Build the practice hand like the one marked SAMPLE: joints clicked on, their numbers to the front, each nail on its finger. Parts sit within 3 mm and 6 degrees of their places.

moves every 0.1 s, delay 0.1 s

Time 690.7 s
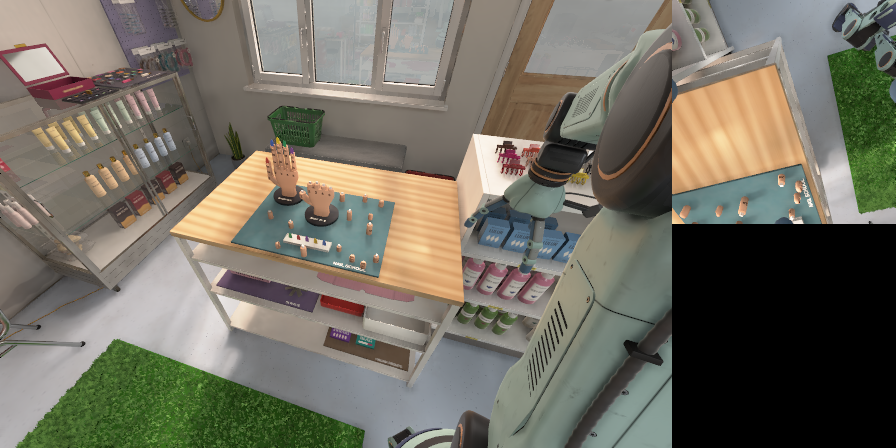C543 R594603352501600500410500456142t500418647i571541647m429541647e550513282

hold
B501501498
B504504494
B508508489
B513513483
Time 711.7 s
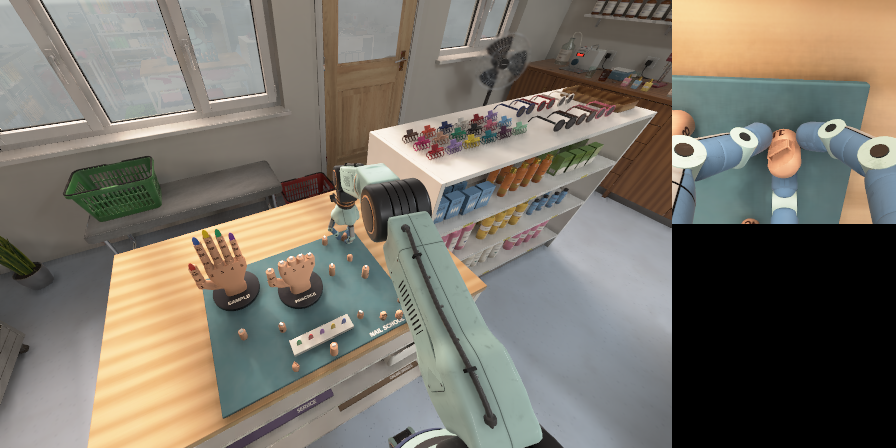C543 R509672420500600500600500497019t500483647i515509647m485509647e525576342

R500500500500501500500t500507497i491494495m510494495
Rt500513494i486492491m515491491
R499495500t500513494i486492491m516491491
R499485500
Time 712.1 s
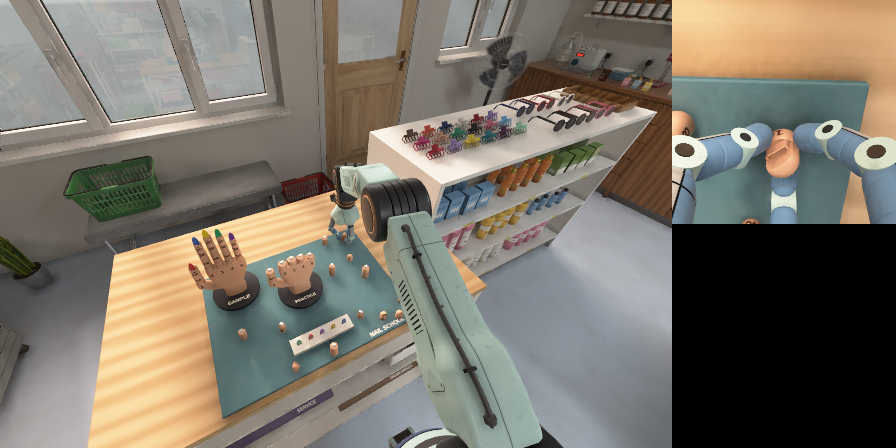C543 R509672420500600500600500496016t500483646i514507646m486508646e525575342

R495474497500497500500
R489465493500492500500
R482462488500482499500
R476464484500471499500
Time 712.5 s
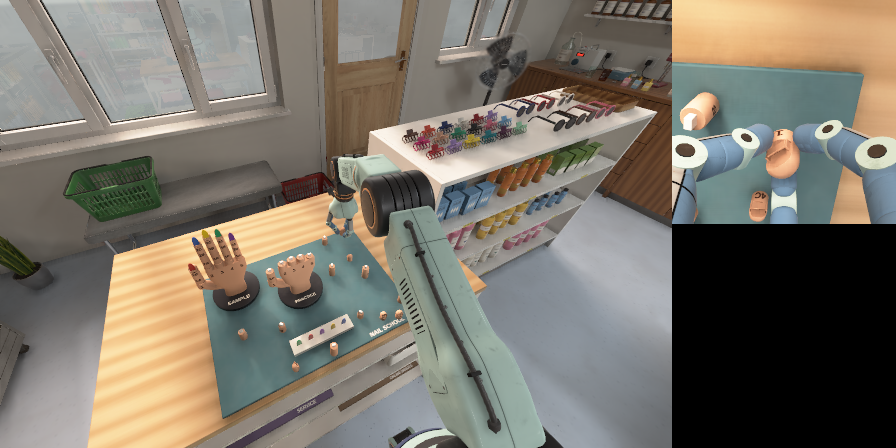C543 R505660418500600500600500505016t500484646i514507645m486508646e523566338

R473470481500463500500
R472475480499460500500
R472478478499459500500
R473480476500458500500
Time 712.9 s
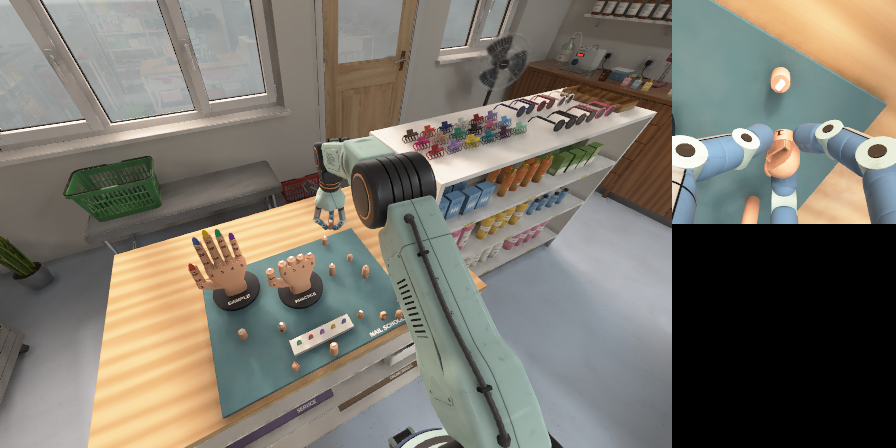C543 R494647410501600500582500557016t500484646i514507646m486508646e518556331

R474482475500458500500
R473484473499458500500
R473485472499458500500
R474486471499458500500
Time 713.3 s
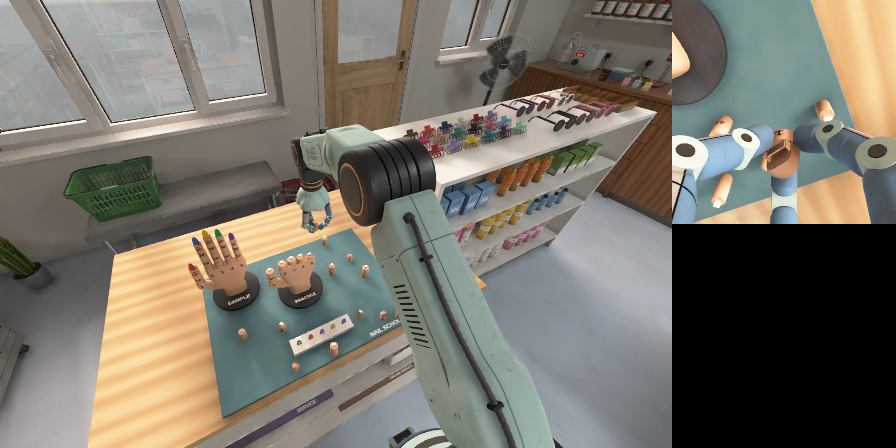C543 R482640399501600500533500594016t500484646i514507646m486508646e514547323

R475487470499458500500
R476488469499458500500
R477488468499458500500
R478489468499459500500
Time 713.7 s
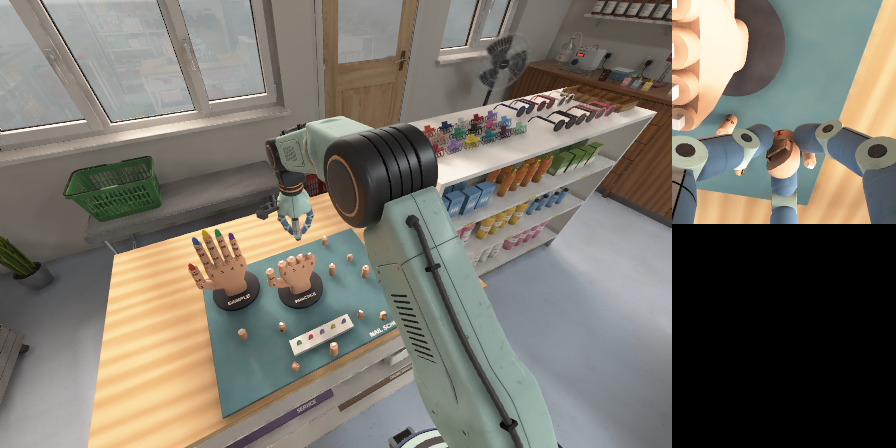C543 R471634386501600500470501596016t500484646i514507646m486508646e511540315

R478490465499462501500
R478491462499467501500
R480492462499476500500
R484495465499487500500
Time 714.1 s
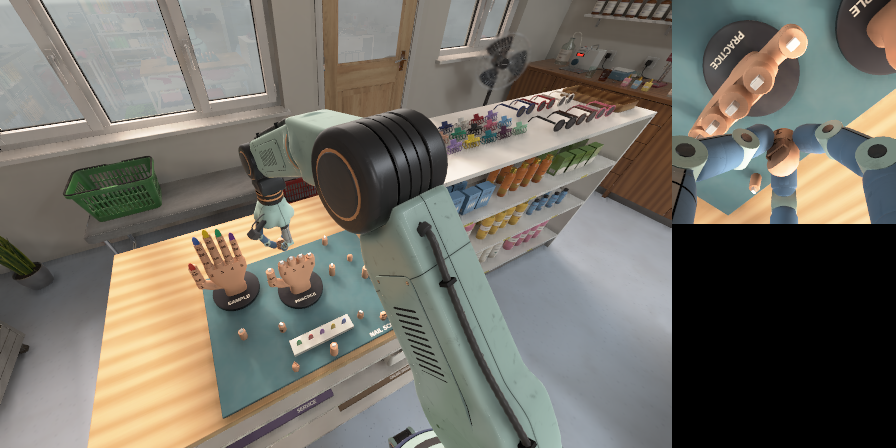C543 R461630370501600500426501567016t500484646i514507645m486508646e509533305

R489499474499495500500
R494503485
R497504493
hold
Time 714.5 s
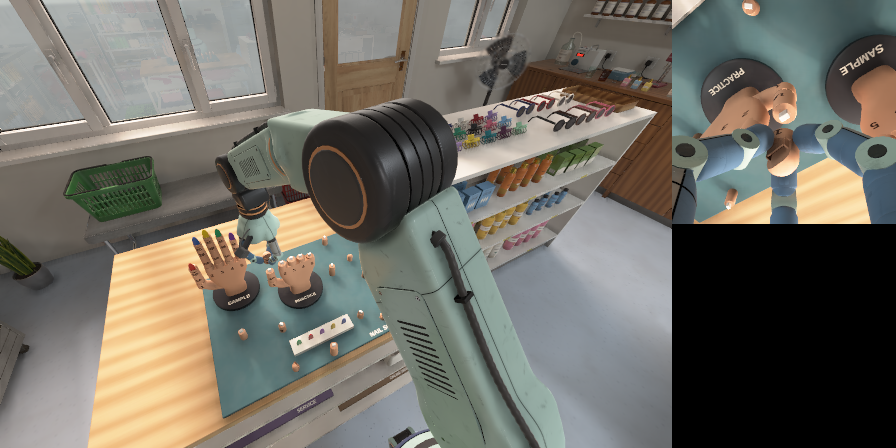C543 R457630361501600499421502561016t500484646i514507645m486508646e508531302

hold
Rt500512494i487493493m514491492
hold
R500503501499503499500
R500508501499508497500
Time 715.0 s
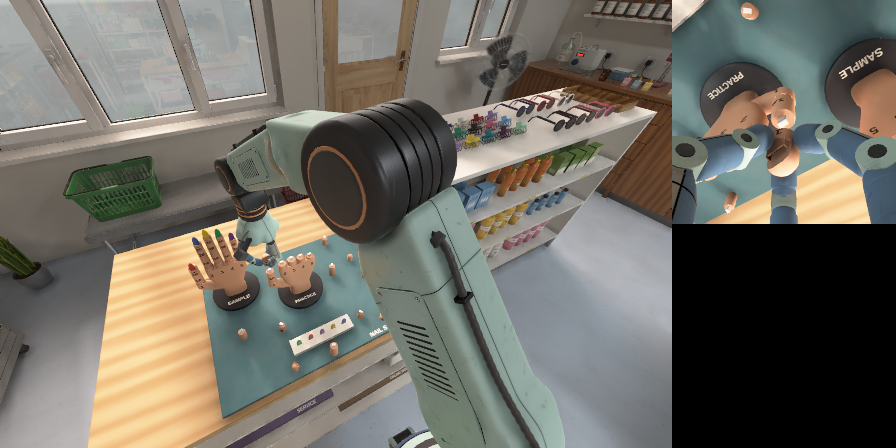C543 R457630360501600499421502561016t500484646i514507645m486508646e508531302

R500512501498511496500
R500512501498509497500
R500511500499505498500
R500511500
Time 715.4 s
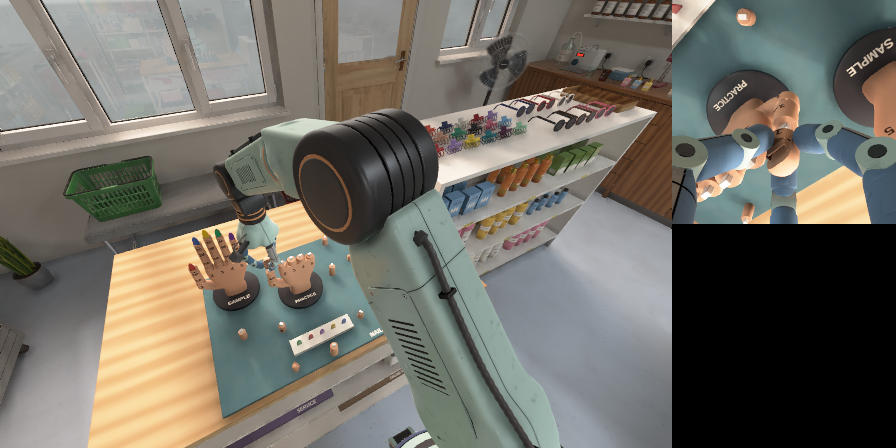C543 R457635361506600496430507571016t500484646i514507645m486508646e505535305

R500509500
R500508500
R500506500
hold
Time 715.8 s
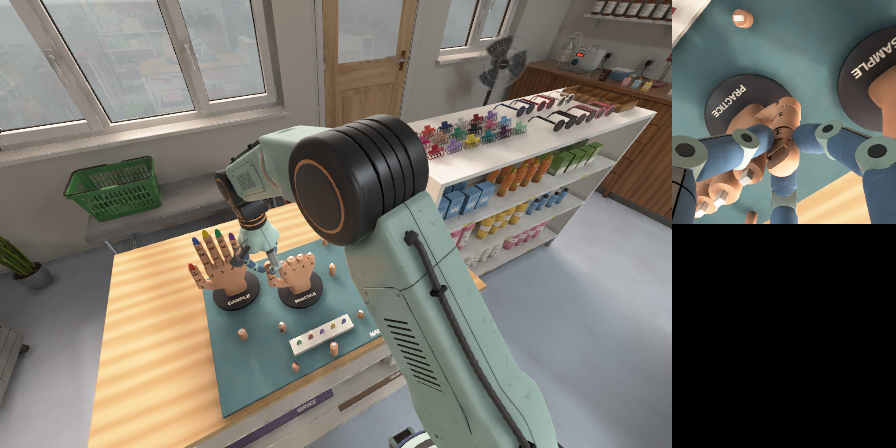C543 R457638361506600496430507572016t500484646i514507645m486508646e505536306

hold
R500505501t500520489i478488486m523486485
R500508501t500529480i467482473m533480471
R500510500t500530480m533480471
R500513500i467482473
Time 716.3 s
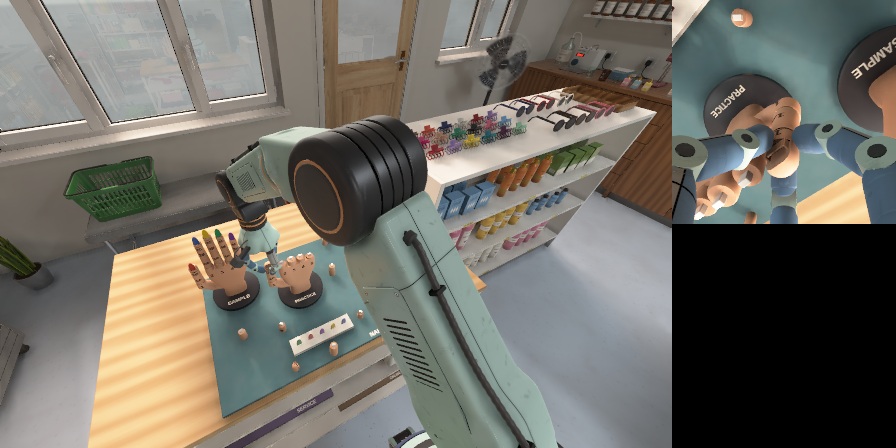C543 R457639361506600496430507572014t500484645i513507645m487507645e504536306

R500514501t500528482i466481471m533480471
R500514501
hold
hold
